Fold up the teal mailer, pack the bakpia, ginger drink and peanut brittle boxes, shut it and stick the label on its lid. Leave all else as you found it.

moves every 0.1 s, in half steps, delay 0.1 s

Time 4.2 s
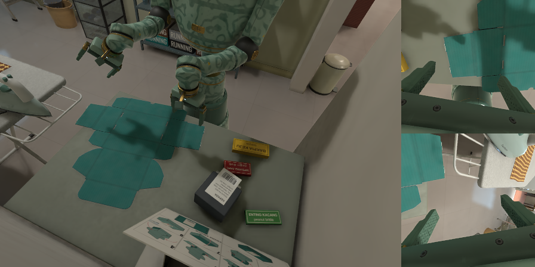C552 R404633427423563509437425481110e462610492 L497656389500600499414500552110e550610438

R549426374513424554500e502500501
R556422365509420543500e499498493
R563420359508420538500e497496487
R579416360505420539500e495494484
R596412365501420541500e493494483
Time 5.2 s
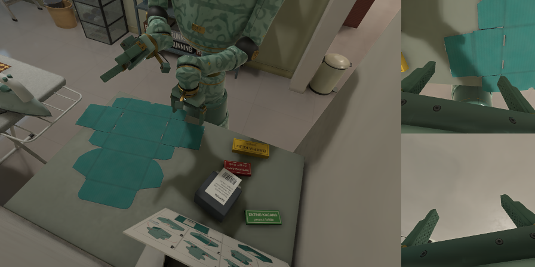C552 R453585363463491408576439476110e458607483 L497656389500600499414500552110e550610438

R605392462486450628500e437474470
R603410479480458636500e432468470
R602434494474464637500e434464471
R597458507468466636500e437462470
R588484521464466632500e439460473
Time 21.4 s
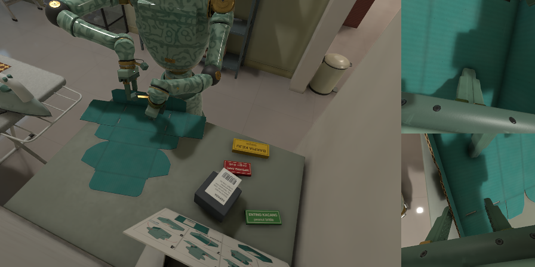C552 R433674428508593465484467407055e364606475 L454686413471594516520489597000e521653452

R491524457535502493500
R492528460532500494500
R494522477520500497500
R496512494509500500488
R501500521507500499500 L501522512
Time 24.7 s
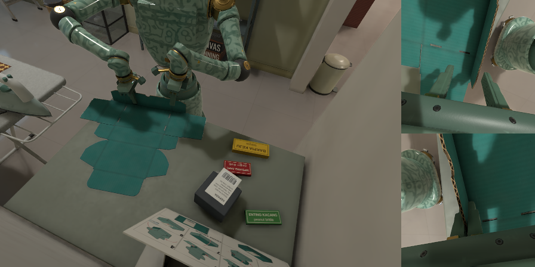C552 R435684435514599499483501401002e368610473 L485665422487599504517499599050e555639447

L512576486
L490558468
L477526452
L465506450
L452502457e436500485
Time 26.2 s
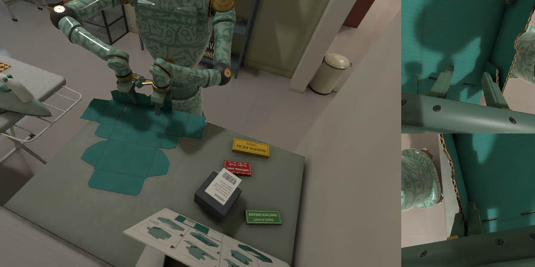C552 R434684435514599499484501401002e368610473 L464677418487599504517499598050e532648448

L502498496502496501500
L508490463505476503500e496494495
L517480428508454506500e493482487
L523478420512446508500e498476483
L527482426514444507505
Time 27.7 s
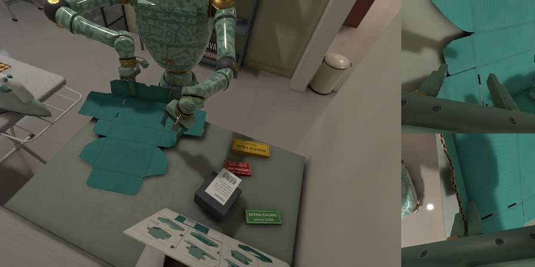C552 R435672437508593465484467407002e363603476 L482669382459590511419458540070e536633440

R500498500 L509540478512466506500
L497556492507482504500
L484554501505490503500
L473542504504494502500
L467522508
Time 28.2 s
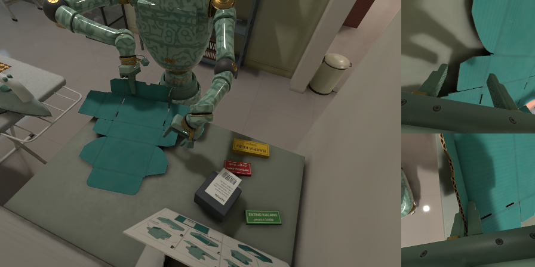C552 R435672437508593464484466407002e363603476 L481681378452587511414451515070e532636440

R500502500 L464506509
R501518498513500497500 L472504506
R497534496527500496500
R499538493532500494500
R499538493530500493500 L495500502499500502491
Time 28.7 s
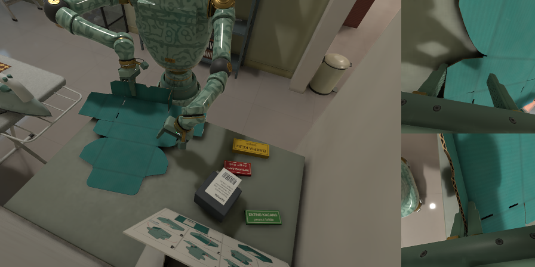C552 R435677436510597477484479404002e364605475 L476682379453587510414452514070e529636441

R499538493530502495500 L487488503
R503534495527502496500 L477470506
R503520495516500495500 L469466509498502499500
L461474511496500495500
L457482509493500492500
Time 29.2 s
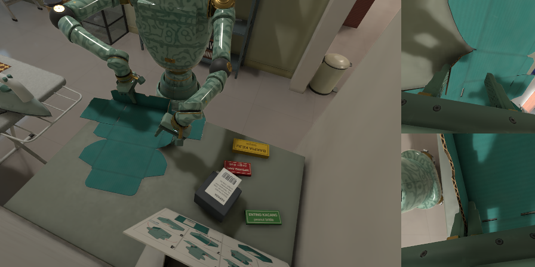C552 R434684435514599500482502402002e368609473 L472677380454588509413453515061e528635440

L460488508490500488500
L461494507488500485500
L461502507486498484495
L462510508487498482500
L464518509487498482494
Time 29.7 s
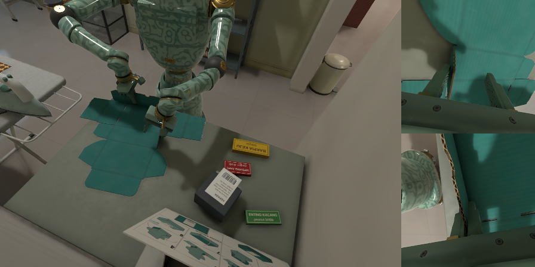C552 R434684435514599499482502402002e368609473 L461676382466594499407467519056e521635441

L470526507488498485500
L474532507489500487500
L479538505492500489500
L484536505494498490500
L492522503
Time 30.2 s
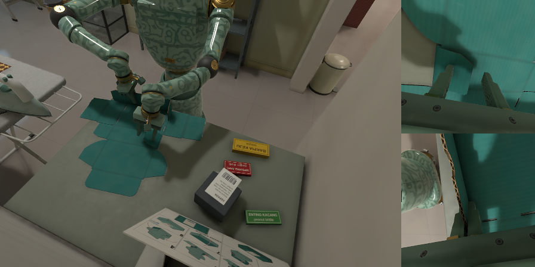C552 R434684435514599499482502402002e368609473 L454684383479597489404482520051e514636443

L496510503
hold
L496510503
L500504504503500504494
L515468510508500506500
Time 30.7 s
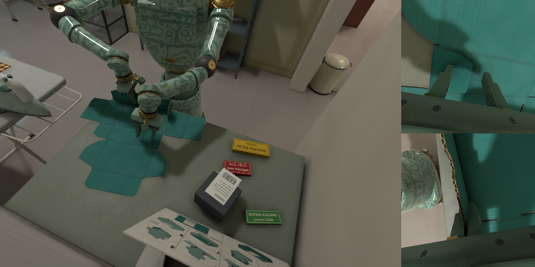C552 R434684435514599499482502402002e368609473 L453685383482598487403485520051e513636443

L531430518513500509487
L548408520513500509500
R504504502 L559412521515502510475
R517500502500502500500 L578442524514502512500
R533494501500504500500 L594472528513500514487e594522510
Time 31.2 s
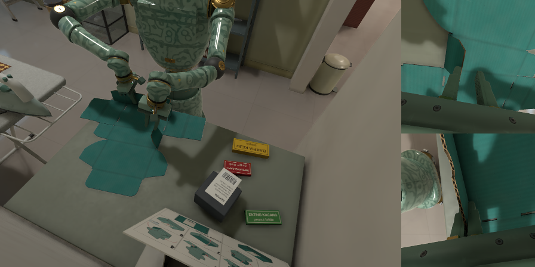C552 R435684435514599499482502402002e369609472 L464667388474597497405475519026e529635440

R542486501500506500500 L605488532512500515500e600528520
R538484501 L605492532512502515487
R521490502 L606494530511502514500
R508494502498500499500 L605496527511502514500
R501488503490500502500 L605500523509502514500e585508537
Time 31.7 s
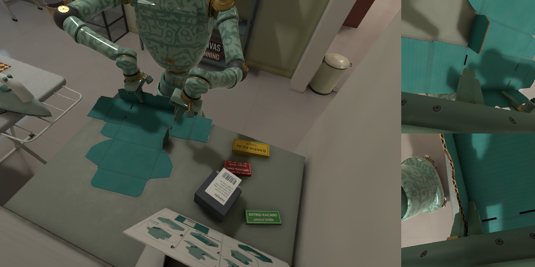C552 R443682435514599498479501402002e374607469 L491664396461592506409461516000e556640448

R500478504482500504500 L608504517505502512500e576506539
R502472505478500504500 L608506513503504511500e571502541
R502470505478500504500 L608508513502504510500e565498540
R502472505478498504500 L604514513503504508500e556498540
R502472505478498504500 L596522511503504508500e544500536
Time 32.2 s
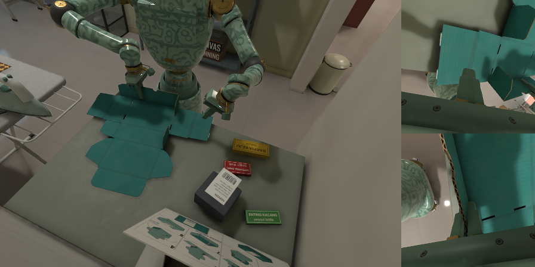C552 R443676436510598481479483404002e371602470 L519666400452587511415451517000e574641459

R501470507477500506500 L565546509502502505500e520514531
R500472504478500504500 L528566507e495530522
R501484503487500503500 L496572507e478540516
R499494502 L478564507500500500500
L464540509
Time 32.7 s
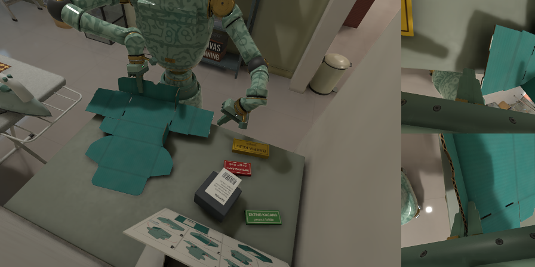C552 R443670437506593464480466408002e371598470 L529681402449585513417447517000e573649465

R500502500 L453510512
R500514500508500497500 L451476513
R499528497518500496500 L456452511
R502534496522500493500 L457440509
R499536497523500494500 L458438508e497480476
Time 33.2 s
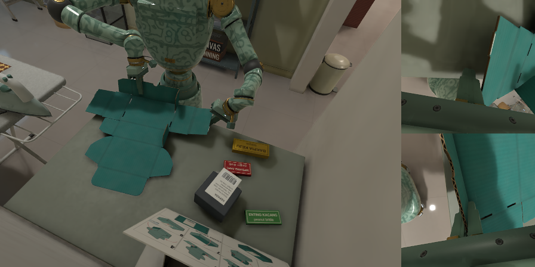C552 R443674436508596473479475405002e371602470 L518678405449585512417448517000e572648463

R499534497525500495500 L457440509e492482476
R499534497524502497500 L453444512e490480475
R499534497524502497500 L447446511e487480473
R497532496522500496500 L443452514e480484474
R498520499 L439462514e473488475
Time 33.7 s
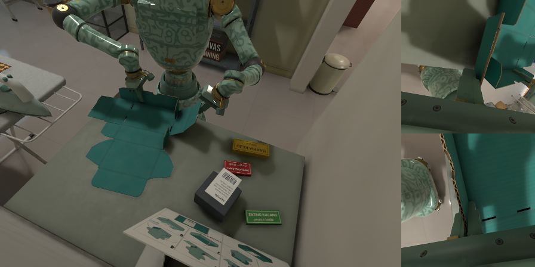C552 R443683435514599495478498402002e374609469 L505663407449585512417448517000e569643457

R500506500 L435470514e468492475
R500506500500500500500 L434480515e464500477
L434490515e463506481
L436500514e460510486
L444504512e463510490
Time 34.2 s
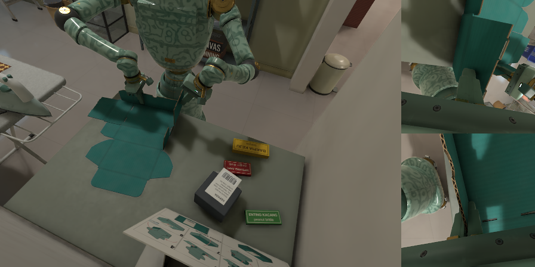C552 R443684435514599499479502402002e374609469 L487657411449585512417448517000e559643451

L467504508
hold
L499500502
hold
L502496505500504500500
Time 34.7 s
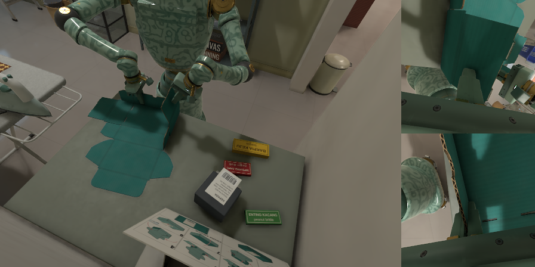C552 R443684435514599499479502402002e374609469 L482658413449585512417448517000e556644450

L518480534493514496500
L536460566484524492500
R499506502 L545452579480530490500e557466507
L539454576480536490500e546466503
L515470553479546489500e514472491
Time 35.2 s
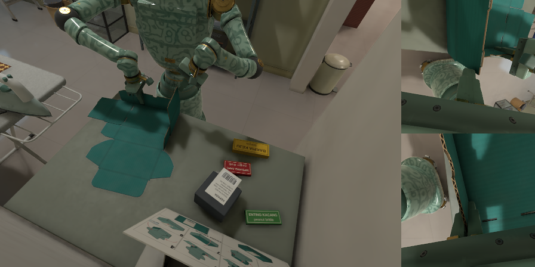C552 R443684435514599499479502402002e374609468 L490649428457590510420457542000e567638452

L493488530477556488500e481480479
L477498515477562488500e460488473
L470504505478560491500e457488471
L469506500478560491500e461480471
L468508497478562491510e462478474
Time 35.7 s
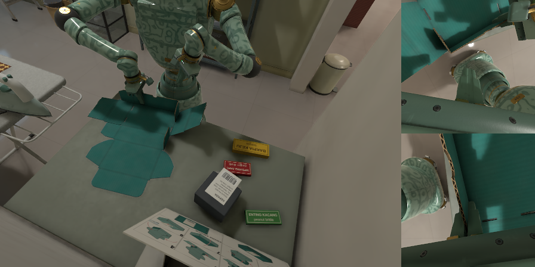C552 R443684435514599499479502402002e374609468 L484648432472596509453478585000e559633445

L467512494478562491500e462482478
L471520492480562492524e462492483
L472532485484562492500e463502490
L474546480488560494506e462518499
L480566483491548495500
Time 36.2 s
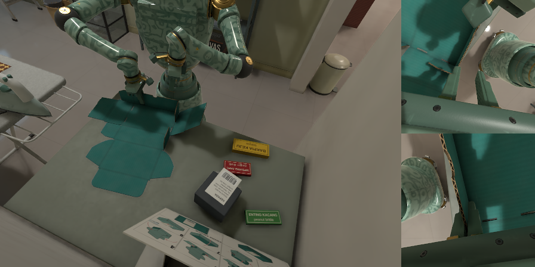C552 R443684435514599499479502402002e374608468 L476656429485599506508496600034e549632441

L488586489495530497496
L496586495498514499500
L500578500497504501494
L499570502
L501564503
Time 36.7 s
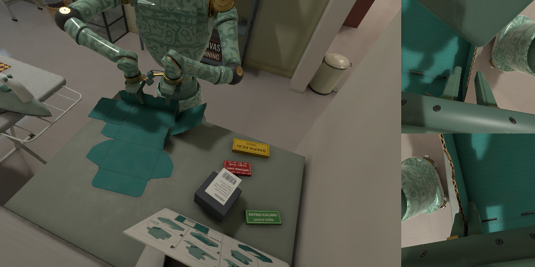C552 R443684435514599499479502402002e374609468 L475677427487599505523498597025e544649450

L502540501
L500514500500498500475
hold
L499500502
hold
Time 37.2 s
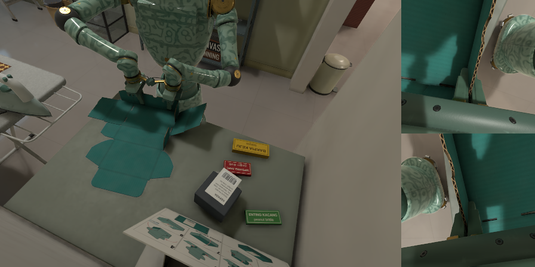C552 R443684435514599499479502402002e374609468 L475682427486599504522499598002e544653453

hold
hold
R493496501497500501521 L500502500
R485488499497500501536 L500504500
R459480501496500500500
R432478505496500500515
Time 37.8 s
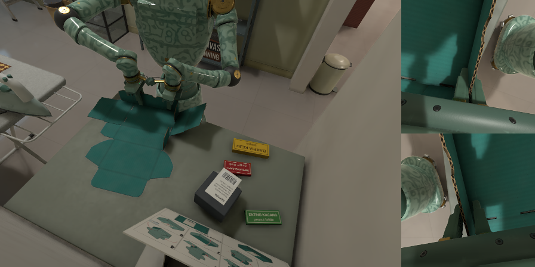C552 R441683435513599498479501402038e371607470 L474682427486599504522499598002e544653453

R411482506
R407484502
R432490479
R467494454
R501498442 L502504501
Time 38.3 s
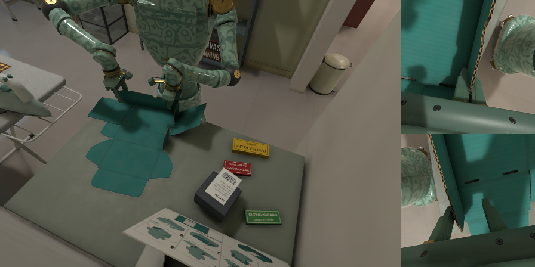C552 R421679433514599497479500402048e360606479 L474682427486599504522499598002e544653453

R521498441
R540498449
R550498460
R558498478e548496468
R564498499e541492474
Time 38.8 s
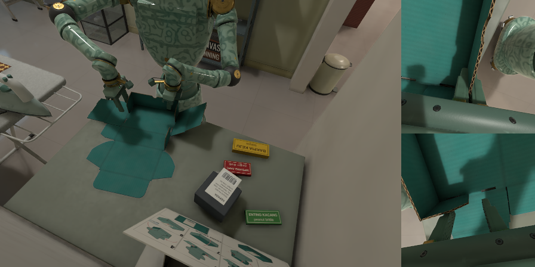C552 R429679420513599497479500402048e372606469 L474682427486599504520499598002e544653453

R560498519500500500503
R548500534500500500503
R529500526
hold
R506500505501500498500
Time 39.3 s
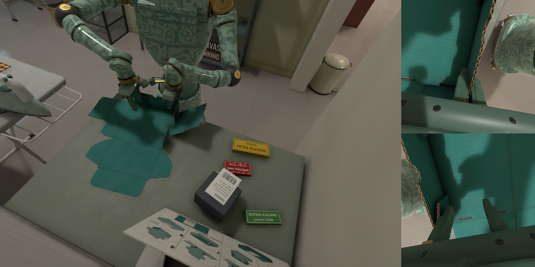C552 R440678424513599497479499402051e377605467 L475682428486599504523499597002e544653453

hold
hold
hold
R479490471504524493500
R457480440506548488500
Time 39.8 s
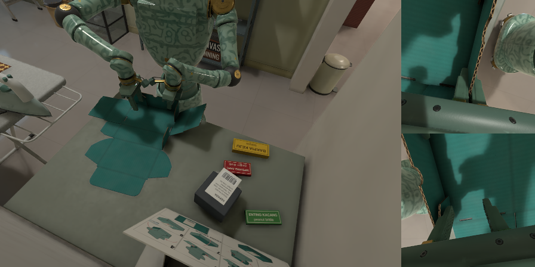C552 R440678422515599497473501404051e376605467 L475682428486599505523499597002e544653453

R448476431509558487500
R451478441512556486504 L500502500500500500500
R453482456513554484500 L501492503490500502500
R454488467514554485505 L501480503480500503500
R457490474514554485500 L502472505478500504500e511506510
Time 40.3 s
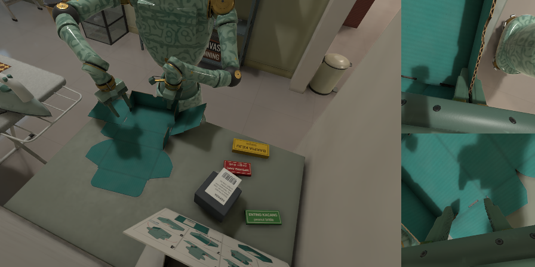C552 R426673407527596498429518432059e373605468 L475680428485599497522506597002e546653454

R459488474515554483504 L502470505478500504500
R457488474515554483500 L502470505477500506500
R456490473515554483504 L502470505477502506500
R457490474515554483500 L500468504477502506500
R460492473515552483503e496498503 L500470504479500505500
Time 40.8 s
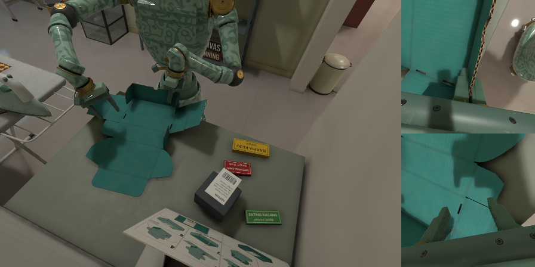C552 R415670400540592495410538478067e371606470 L475672429480595476521528594002e549654456

R462502474515550483500 L500482504487500503500
R468516475514546485500
R482540482511534488500 L500498500
R499554488506520492500e517546498
R514554494504510497500
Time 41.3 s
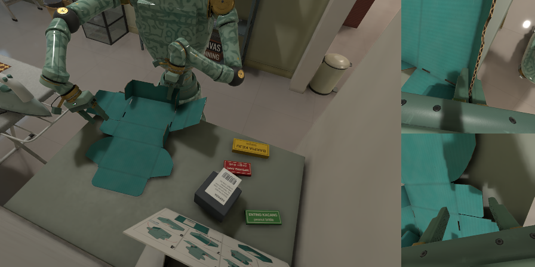C552 R409677394548587490414549516070e373613470 L475670429479593471521534592002e549654456

R526542493501506498500
R534522491
R535508493 L500502500502500501500
R524500497500500500500 L500516500513500497500
L499530497525500495500
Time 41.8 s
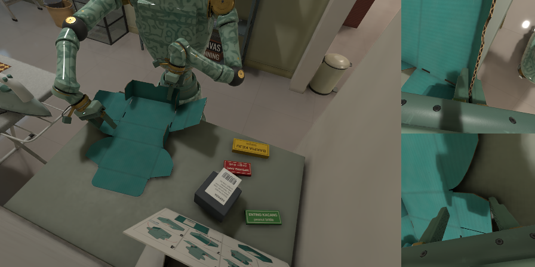C552 R415683392548587489415549518070e379617467 L475672429481595474521530593002e549654455

L496536495530500495500e484502496
R506496501501500498491 L496538495531500496500
R513482500 L496538495532500494500
R525468499500500500500 L495534497528502494500
R533468497499500502500 L495522497517500498500
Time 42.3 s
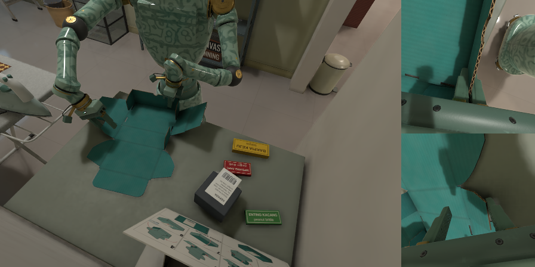C552 R417680391548587489415549519061e379615467 L475682428487599503522500598002e545653453

R539476495499500506500
R541482494496500512500 L497504501
R541488494496500516500
R539494493494500520500
R540500492493500521495
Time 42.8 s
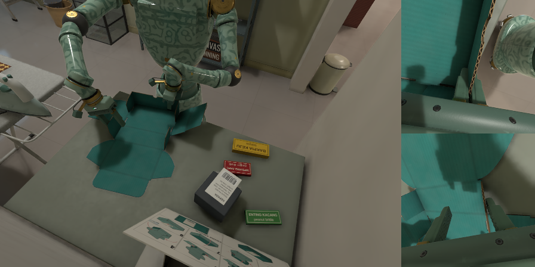C552 R428676390536592486409539517061e384609464 L475682427486599505521498598002e544652453

R538510492494502520500
R535516493496502521494e544486484 L497504501500502500500
R528524494497502519500e546492485
R526530493496504516500
R521536495495502513500
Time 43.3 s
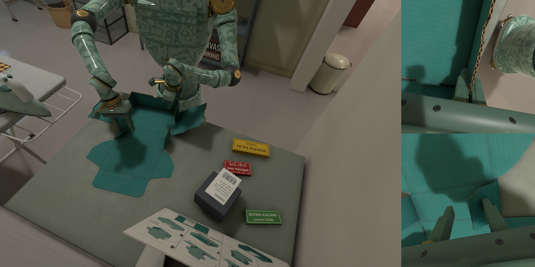C552 R436681388519596481404522518050e395607460 L475682427486599505521498598002e544652453

R518538496496502512500
R512524499
R504508500499500502500
hold
L499504502
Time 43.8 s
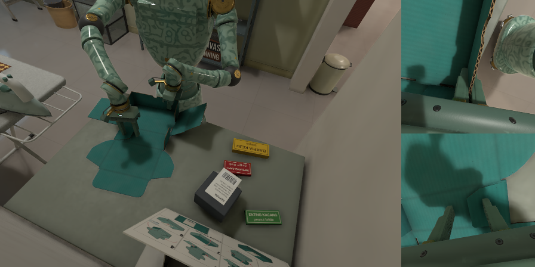C552 R439686387513597479403516518050e400609459 L475682427486599505521498598002e544653453

R502496501500496500506
R496458507500482504500
R489418512502464510510
R481416515503444513500
R477438513503430515509
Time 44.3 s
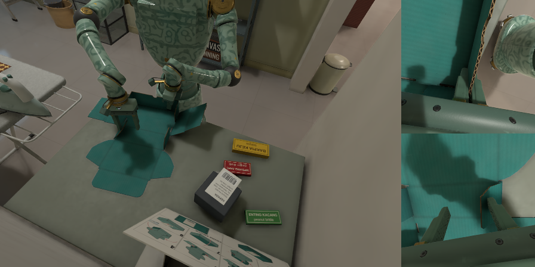C552 R437673389511598483401510493066e396602460 L475682427486599505522498598002e544653453

R471466512503424515500e490488502
R468486510503420515510e495498502
R466496509503420515500
R467498508502418517509
R467500508502418517500
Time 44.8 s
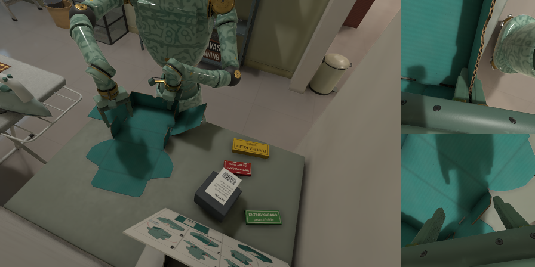C552 R428668392506600492431498427094e394602460 L475682427486599505522498598002e544653453

R469506509502422514506
R474524507501434512500
R479546505502450510500
R487566503501472507500e510532498
R498570504
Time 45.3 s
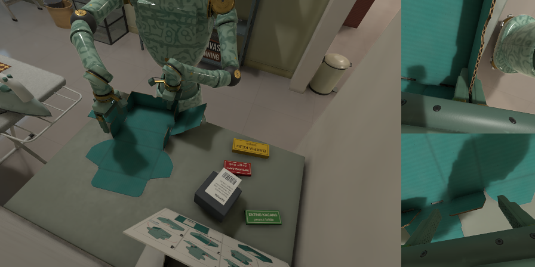C552 R422678393499600495478495402100e393609461 L475682427486599505522498598002e544653453

R504542513
R507508526
R507482530
R505470530
R507468530
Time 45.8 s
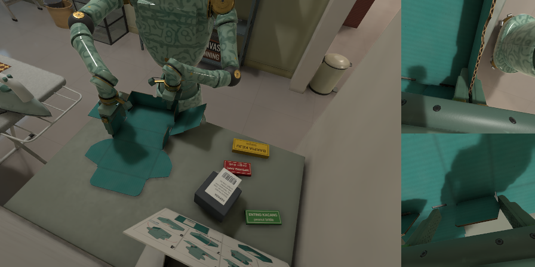C552 R423680399499600494478494403101e387608462 L475682428487599506524498597002e544652453

R509468534503500499489
R509468534
R512470538503500499481
R511474539
R511484544505498498489
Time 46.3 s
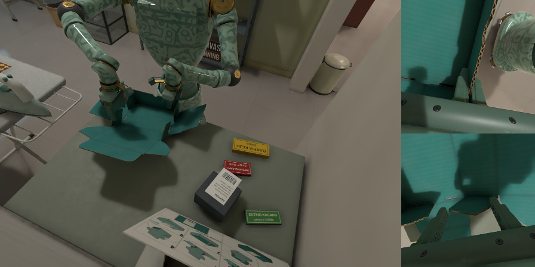C552 R425671407498600493478492403074e380600465 L475682428487599506526497597002e544652453

R511490544
R511500544505500498496
R511512544
R508522538505500498500
R503522524
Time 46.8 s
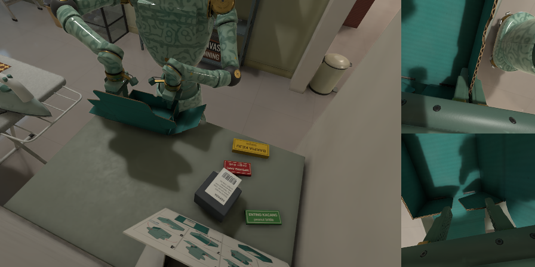C552 R427669418499600494479494402059e375598468 L475682428487599506526498597002e544653453

hold
hold
hold
L499500497500500500500
hold
hold
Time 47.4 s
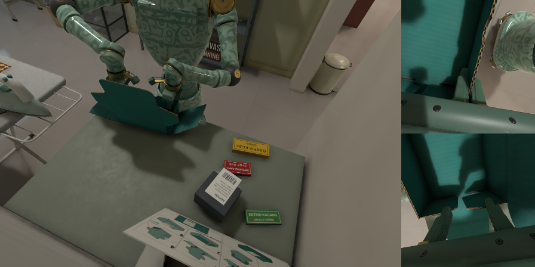C552 R428670419499600494479494402059e375598468 L475682428487599506526498596002e544652453

hold
L499502497500498500528
hold
hold
L498500499
L498484499500494500500
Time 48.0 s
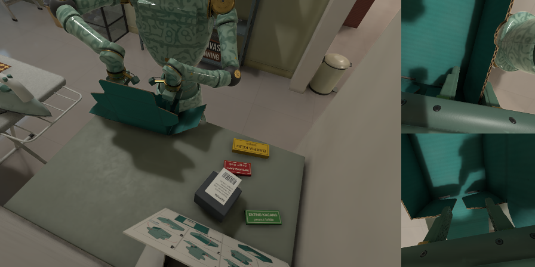C552 R428670419499600494479494402059e375598468 L475682428487599506526498597030e544653453

L498446499
L498412499
L503400499502498501500e511422452
R499518502 L518410500506486501491e525430465
L545434496513464505500
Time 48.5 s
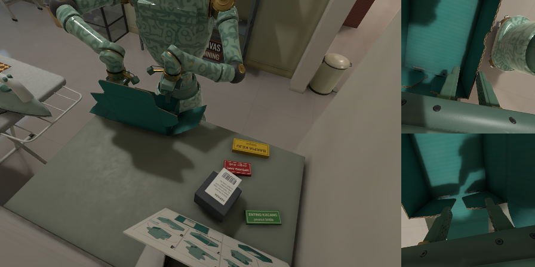C552 R428670419499600494479494402059e375598468 L475664428486599505522498598027e548637443

L564458493518448509493
L571470489520440510500
L571474489520438510494
L570474491520440508500e578482536
L572474487520440508493e574482540
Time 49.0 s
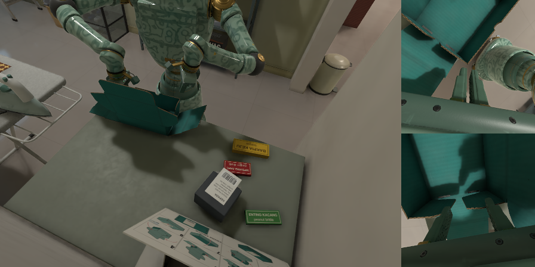C552 R428670419499600494479494402059e375598468 L493654427473596510472482594007e570629449

L571478480520440508500e571480541
L567484465522442509500e558480536
L560494441525446508500
L554500422528450507500
L551504414528452507500
